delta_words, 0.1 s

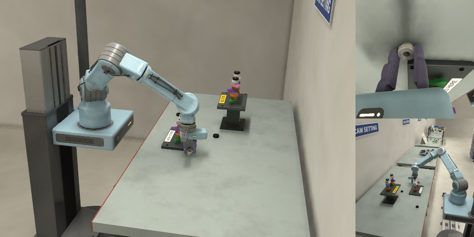R 52 761 1571, 1 100 0, -100 1 -8, 24. Base. Camera 783, 1 37 93, 100 -2 0

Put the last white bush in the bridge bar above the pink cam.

R up 18 close 10 B500500500
